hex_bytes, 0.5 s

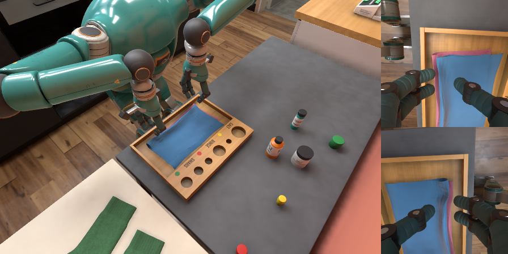R -116 563 438, 0 100 0, -73 0 69, 24, tips 0 -21 145, 12 20 147, -12 20 147. L 19 560 577, 0 100 -1, 72 -1 -69, 24, tips 0 21 146, 12 -20 147, -12 -20 147. Base. Camera 654, 0 79 62, 100 -1 0

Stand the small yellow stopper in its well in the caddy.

7FC7F65EF800800800CED8008008008008008008008008008088065ED800800800CE8800800800800800800800800800800800800
